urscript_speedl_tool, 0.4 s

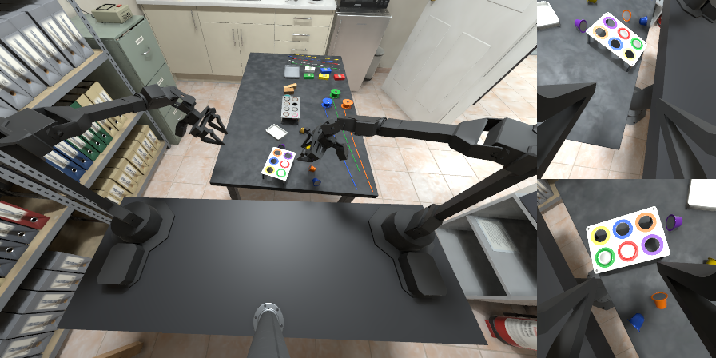R 131 535 463, -47 86 18, 35 -1 94, 66. L -173 485 493, 65 75 -15, -3 -17 -98, 66. Camera 692, 0 84 54, 100 0 0

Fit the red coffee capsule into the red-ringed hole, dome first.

speedl(in_tool([-0.003, -0.001, -0.004, 0.00, -0.01, 0.00]), a=5) # right
rq_move(0) # right
speedl(in_tool([0.000, 0.000, 0.000, 0.00, 0.00, 0.00]), a=5) # left
rq_move(0) # left
